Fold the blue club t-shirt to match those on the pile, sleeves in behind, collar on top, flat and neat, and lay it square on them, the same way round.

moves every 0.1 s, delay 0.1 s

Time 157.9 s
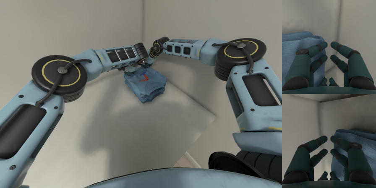C550 R504590401460577551547564439005t518489631i519511631m481511631r481489631e568531310 L476590380461577551453436561006t519511631i519489631m481489631r481511631e453533291

R500512499 L499513498e500512502
R499513498 L499513498e500513502
R499512498 L499512498
R499511498 L499511499
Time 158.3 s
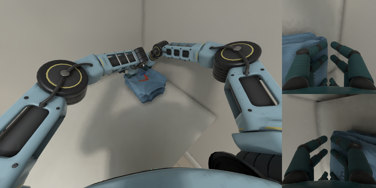C550 R504594401460577551547564439005t518489631i519511631m481510630r481489631e568533311 L476594380461577551453436561006t519511631i519489631m481490631r481511631e452536291

R499510498m500501501 L499510499
R499508499m500502501 L499508499
R499506499 Lm500498501
R499505499m500504502 L498505499i500497502
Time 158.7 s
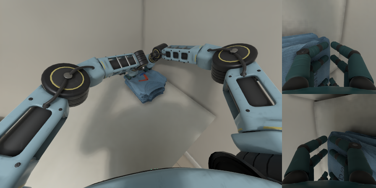C550 R504597401460576551547564440003t518489631i519509630m481508630r481489631e567535312 L476597380461576551453436560003t519511631i519491630m481492630r481511631e452539292

Ri500504502m500505502 Li500496502m500495502
Ri500505502m500506503 Li500495502m500494502
Rm500508503 Lm500493503
Ri500507503 Li500493503m500492503
Rm500509503 Lm500491503
Ri500508503m500510504 Li500492503m500490503
R499501500i500508503m500511504 L498501500i500492503
R499497500i500509503m500511504 L499497500i500491503m500490504
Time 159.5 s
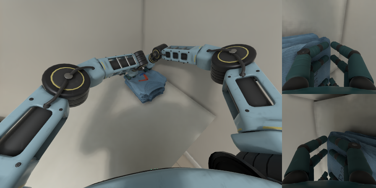C550 R504597401460576551547565440003t518489631i519508630m481508630r481489631e567535312 L476597380461577551453436560003t519511631i519492630m481492630r481511631e452539293

R499493499499500499500m500511504 L499492500499500500500i500491503m500489504
R499488499m500511503 L499488499
R500485498498500499500i500507502 L499485498498500499500i500493502
R500481497498500498500i500504501 L500482497498500499500i500496501
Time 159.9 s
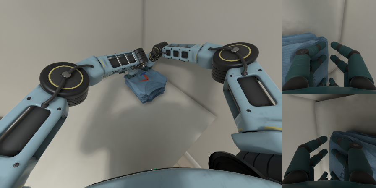C550 R504594401461577550547563439009t518489631i519514632m481514633r481489631e567534311 L476594380461577550453436561009t519511631i519486633m481485633r481511631e452538292

R501479496498500498500t500488500i500512499m500516499r500488500 L501479496497500498500t500511500i500487499m500485499r500511500
R501478495497500497500t500476500i500519498m500522498r500476500 L501479495497500497500t500523500i500481498m500479498r500523500
R503479493495500496500t500470500i500525498m500524498r500470500 L502479493495500496500t500530500i500475498m500476498r500530500
R504478491493500494500m500516499 L504478491493500494500m500484498
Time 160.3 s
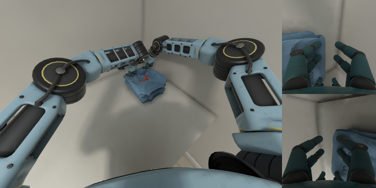C550 R504588400463580548549560437038t518473632i519528632m481532632r481475631e567531311 L477588379463580548451440563038t519526632i519471632m481469632r481524632e452535291

R507478488491500493500m500508499 L506478488491500493500t500512499i500489499
R508477486490500492500 L508478486490500492500
R510479484489500492500 L510480484489500492500
R510482484489500491500 L510482483489500491500
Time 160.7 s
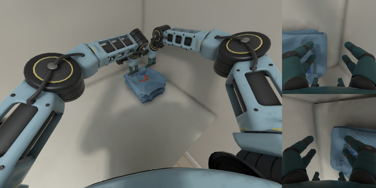C550 R507581396469587539553550431069t518457631i519543631m481543631r481458631e566527310 L480581375470587539447450569070t519543631i519457631m481457631r481542631e452532291

R511484483489500491500 L510485483489500491500
R511487483489500491500 L510488483489500491500
R511489483489500492500 L511490483490500492500
R511491483490500492500 L511491482490500493500
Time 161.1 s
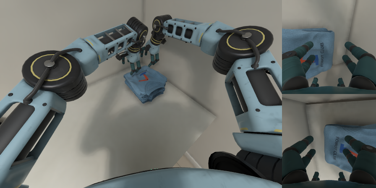C550 R511576391478593528557536426070t518457631i519543631m481543631r481457631e563524309 L484576370479594528443465574070t519543631i519457631m481457631r481542631e454530290

R511492483490500492500 L511492482490500493500
R511493483490500492500 L511493482491500493500
R511494483491500493500 L510495483491500493500
R511496484492500493500 L509496484492500493500
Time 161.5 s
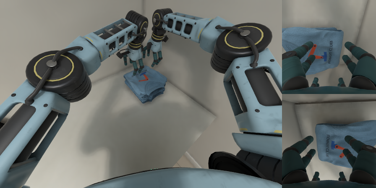C550 R515574386486598517560522423070t518457631i519543631m481543631r481457631e560523309 L488574365487598517440478577070t519543631i519457631m481457631r481542631e457530289

R510497485492500494500 L508497485492500494500
R509498486493500494500 L508498485493500495500
R507498489495500495500 L506499488495500496500
R504499492497500497500
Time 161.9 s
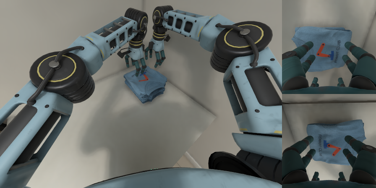C550 R519573381493599509561511421070t518457631i519543631m481543631r481457631e559522309 L491573360493599509439489579070t519543631i519457631m481457631r481542631e459530289

hold
L499500496
hold
hold
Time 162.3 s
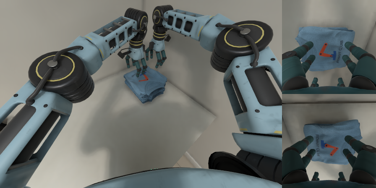C550 R520573380495600507561509421070t518457631i519543631m481543631r481457631e559522309 L492573359495600507439491579070t519543631i519457631m481457631r481542631e458530289

hold
R501502498499500499500 L499502495499500499500
R503505496 L499505493
R505508494498500498500 L501509491498500498500
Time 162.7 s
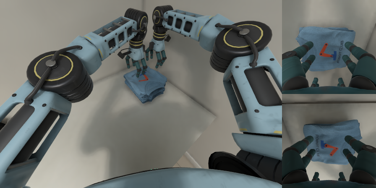C550 R520573380495600506561508421070t518457631i519543631m481543631r481457631e559522309 L492573359495600506439492579070t519543631i519457631m481457631r481542631e457530289

R505510492498500498500 L502511490497500498500
R505513491497500498500 L503513489497500498500
R505515491497500498500 L504515490497500498500
R505517491497500498500e501503501 L504517491497500498500
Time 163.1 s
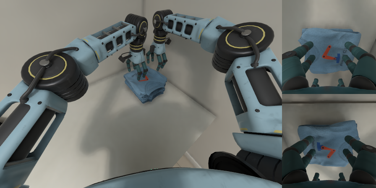C550 R522577378497600504561505421070t518457631i519543631m481543631r481457631e561523309 L493577356497600504439495579070t519543631i519457631m481457631r481542631e453530290

R504518492498500498500 L503518492498500498500
R503519493498500498500 L502520492498500498500
R502520494 L501521493
R502521494 L501521495
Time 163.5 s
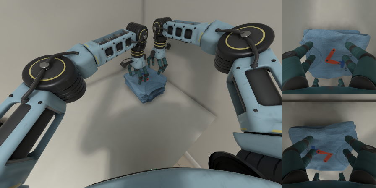C550 R523584376499600501561501421070t518457631i519543631m481543631r481457631e562523309 L495584354499600501439498579070t519543631i519457631m481457631r481542631e451533291

R502521495499500499500 L500521496499500499500
R501521497 L500520496
R500520498 L500520497
R499518498 L499518498
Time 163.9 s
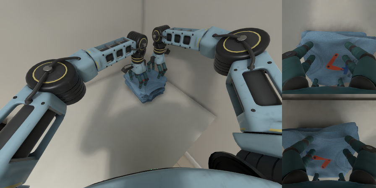C550 R524591375500600500561500421070t518457631i519543631m481543631r481457631e563525310 L495591353500600500439500579070t519543631i519457631m481457631r481542631e449536292

R499516498 L499516498
R500513498 L499514498
R500511498 L499511498
L499507499
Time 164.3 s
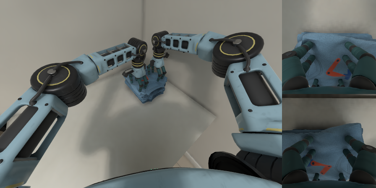C550 R524596375500600500561500421070t518457631i519543631m481543631r481457631e564528310 L495596353500600500439500579070t519543631i519457631m481457631r481543631e448539292

hold
R499503499
hold
hold
Rm500499500
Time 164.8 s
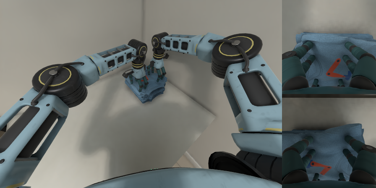C550 R524597375500600500561500421070t518457631i519543631m481543631r481457631e564529311 L495597354500600500439500579070t519543631i519457631m481457631r481543631e448539293

hold
Ri500500501 Lm500499501
Rr500500501
Rt501500500 L499501499
R499498498 L499498499t500499500
R499493498 L499493499
R500487499 L499487499
R500481499 L499481498
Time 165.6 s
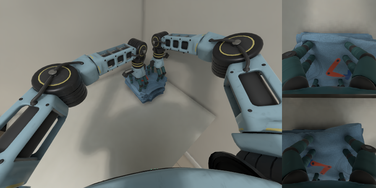C550 R524596375500600500561500421069t519457631i519543632m481543631r481457632e564528310 L495596353500600500439500579070t519543631i519457631m481457632r481543631e448539292

R500476498t499500500 L499476498m500500499
R499473498t499493500i500506499m500507500r500493499 L499473497t500506500i500494500m500495499r500506500
R499472498t499481500i500518499m500519500r500482499 L499471498t500518500i500483500m500483499r500518500
R499470498t500479500i500522500m500522500r500478500 L499471498t500521501i500478500m500478500r500522500
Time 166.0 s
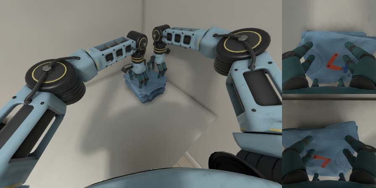C550 R524588375500600500561500421076t519453631i519546631m481546631r481454631e564526310 L495588353500600500439500579075t519546631i519454631m481454631r481545631e449536292

R498470498t500484500r500483500 L498470498t500515500
R497470498i500509499m500509499 L497470498t500508499
R496470498 L496471498
R496472498 L496472497
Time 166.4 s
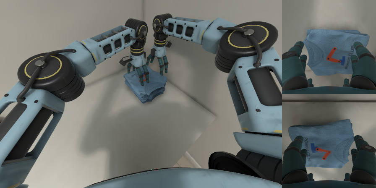C550 R523579375500600500561500421111t518434631i519565631m481565631r481435631e563522309 L495578353500600500439500579112t519565631i519434631m481434631r481565631e450531291

R496474498 L496474497t500501500
R496476497 L496476497
R496480497 L496480498
R497484498 L496484498
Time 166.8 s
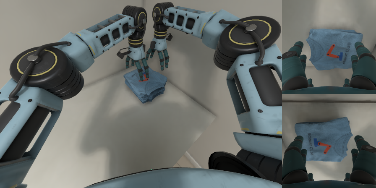C550 R522570375500600500561500421111t518434632i519566631m481566631r481434631e560520308 L494570353500600500439500579112t519566631i519434631m481434631r481566631e451528290

R498489498 L497490498
hold
hold
R499499498
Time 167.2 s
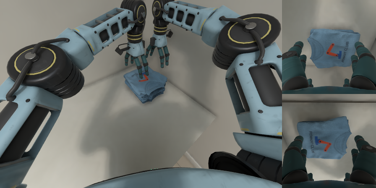C550 R522567375500600500561500421111t518434632i519566631m481566631r481434631e559519307 L493567353500600500439500579112t519566631i519434631m481434631r481566631e453526289

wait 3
R500502498500505500500 L498499495
R501504497500510500500 L497499493500501500500
R502505497500515500500 L496499491500502500500
R503506497499517500500 L495499490500502500500
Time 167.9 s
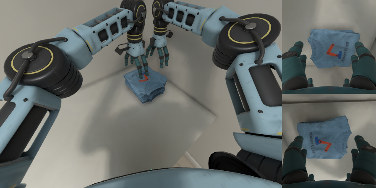C550 R522567374500600500558500418111t518434632i519566631m481566631r481434631e559519307 L493567352500600500439500579112t519566631i519434631m481434631r481566631e451526289

R503506496499519500500 L495499488500503500500
R502507496499519500500 L495498487500503499500
R502507496500520500500e502498499 L494498486500503499500
R503507496500521500500 L494498485499503500500
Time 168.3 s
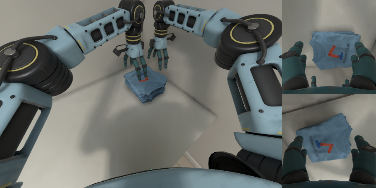C550 R523570374500600499539499408111t518434632i519566631m481566631r481434631e560519307 L492566349500600500441499581112t519566631i519434631m481434631r481566631e445524290

R503508496499522500500 L494498484499504500500
R503508495499523501500 L494499484499504500500
R503509496499523501500e507507502 L493498483500504500500
R503508496499523500500 L493498483500504500500
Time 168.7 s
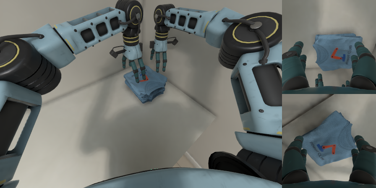C550 R524573373500600498515498401111t518434632i519566631m481566631r481434631e562518307 L490566345500600500445500583112t519566631i519434631m481434631r481566631e438523289

R503508496499523500500 L493498482500504500500
R504508495499524500500 L493498481499504500500
R503508495499524500500 L492498481499504500500
R503509496499523500500 L492498481499505500500
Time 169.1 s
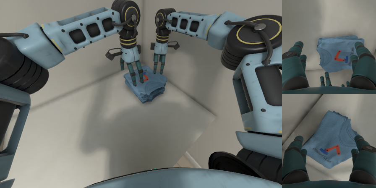C550 R525575372499600497488497401111t518434632i519566631m481566631r481434631e565519307 L488566339500600501449499586112t519566631i519434631m481434631r481566631e431522288

R503509496499523500500 L492498481500505500500
R503509496499523500500 L492498481500505500500
R503508496500523500500e508506501 L492498480499505500500
R503507496500522500500 L492498480499505500500
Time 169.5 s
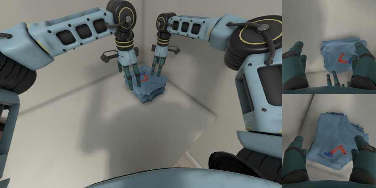C550 R526579371498600497462496408111t518434632i519566631m481566631r481434631e567519307 L486565333500600501454499589112t519566631i519434631m481434631r481566631e425522287

R504507496499521500500 L493498480499505500500
R503507496499520500500 L493498481500504500500
R503507496499520500500 L492498481500504500500
R503507497499519500500 L492498481500505500500
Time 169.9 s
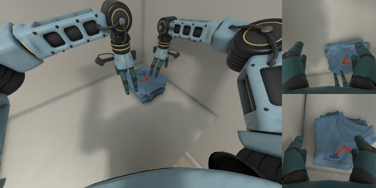C550 R527581370497600497440496420111t518434632i519566631m481566631r481434631e570521307 L483565327500600500458500591112t519566631i519434631m481434631r481566631e420521285

R503506497499518500500 L492498482499505500500
R502506497500516500500 L493498483499504500500
R501507497500511500500 L494498483499504500500
R501509498 L494498483500504500500
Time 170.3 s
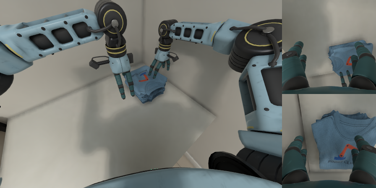C550 R528584370496600496424495435111t518434632i519566631m481566631r481434631e571521307 L481564321500600500463500593112t519566631i519434631m481434631r481566631e415521283

R500512498e503512503 L494498484500504500500
R500515498 L494498485500504500500e491497494
R500517499 L495498486499503500500
R500518499 L495498487499503500500
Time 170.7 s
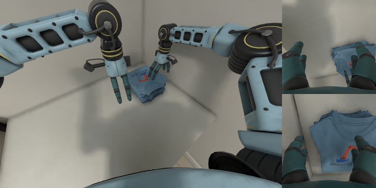C550 R528588370496600497421495439111t518434632i519566631m481566631r481434631e572523308 L479564316500600501468499595112t519566631i519434631m481434631r481566631e412521281

R500519499 L495498487499503500500
R500518499 L496499489500503500500
R500516498 L496499490
R499512498 L497499491500502500500
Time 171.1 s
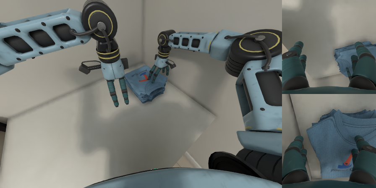C550 R528594370496600496421495439111t518434632i519566631m481566631r481434631e573526308 L477563312500600500471500596112t519566631i519434631m481434631r481566631e409520280

R500507498
hold
R500501499
hold
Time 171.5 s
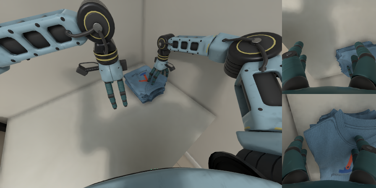C550 R528597370496600497421495439111t518434632i519566631m481566631r481434631e573527309 L477563310500600500473500596112t519566631i519434631m481434631r481566631e408520279

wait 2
R499500498t500503500i500495501m500496501r500504501
R498500497500500501500t500509502i500486504m500486504r500513504
R497500497t500505501i500492502m500492502r500507502
Rt500514503i500478504m500477504r500522504
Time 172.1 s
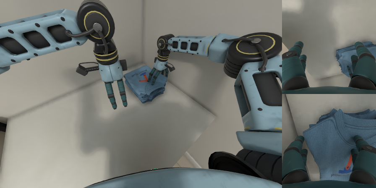C550 R528598369496600496421495439108t518437632i519562632m481563632r481438633e573527309 L477563310500600500473500596112t519566631i519434631m481434631r481566631e408520279

R498500498t500500498i500503498m500500498r500498497
R498500498t500499498i500504498m500501498
R498500497t500496497i500508496r500492496
R497500497t500510502i500485501m500484502r500514502
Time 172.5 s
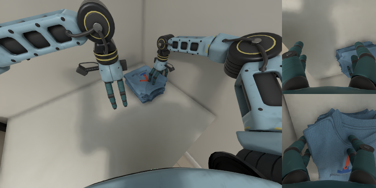C550 R527598369495600496421494439096t518443632i519555633m481556633r481445633e573527309 L477563310500600500473500596112t519566631i519434631m481434631r481566631e408520279

R497499497t500527502i500460499m500460499r500540500
R497499497t500538498i500444490m500444490r500556491
R498500497t500530495m500453488r500545488
R499501498t500520493i500472486m500467485r500528486
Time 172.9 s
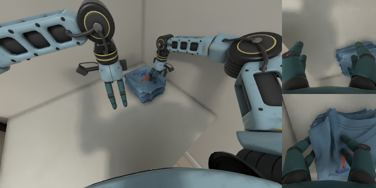C550 R526597368495600497421494439043t518466634i519525633m481530633r481474633e573527309 L477563310500600500473500596112t519566631i519434631m481434631r481566631e408520279

R498501498t500501498i500498497m500494495r500503496
R498500497t500498500i500509502m500502500r500496500
R498499497t500483502i500530506m500523504r500476503
R498499497t500470502i500544505m500539504r500462503
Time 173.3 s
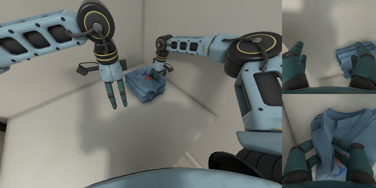C550 R526598368495600496421494439015t518478629i519509626m481514627r481485628e573527309 L477563310500600500473500596112t519566631i519434631m481434631r481566631e408520279

Rt500472500i500538502m500543500r500459500
Rt500485500i500521500m500537497r500478500
Rm500525495r500494500
Ri500501500m500515496
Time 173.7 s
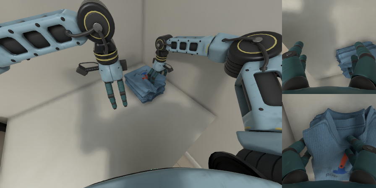C550 R525598367495600496421494439084t518449631i519549631m481554631r481447631e573527309 L477563310500600500473500596112t519566631i519434631m481434631r481566631e408520279

Rt500501500m500506498r500503500
Rm500500499
Rm500495501
Rm500492502
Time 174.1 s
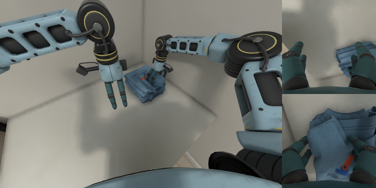C550 R525598367495600496421494439084t518450631i519550631m481565627r481450631e573527309 L477563310500600500473500596112t519566631i519434631m481434631r481566631e408520279

Rm500488503
Rm500489503
Rm500491502
hold
